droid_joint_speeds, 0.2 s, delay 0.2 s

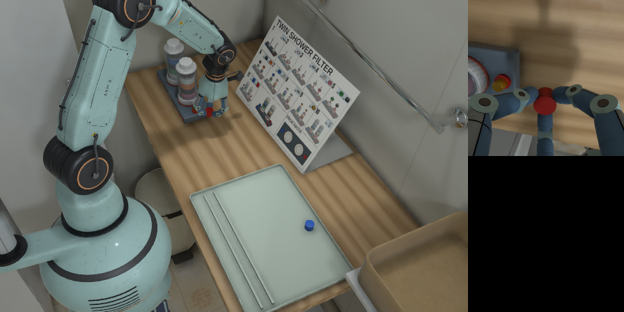R joints 62 27 110 23 44 119, 240 -386 939, 13 10 -99, -95 31 -9, 20, tips 0 -18 146, 14 8 146, -17 8 146. Torso joints 278. Base. Camera -811 -107 1950, 63 -22 -75, -32 -95 1

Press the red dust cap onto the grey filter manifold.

[-0.30, -0.05, 0.00, -0.01, -0.19, 1.03, 0.96, 0.000, 0.000, 0.000, 0.000, 0.000, 0.000, 0.002, 0.006, 0.000, 0.000, 0.000, 0.000, 0.00]
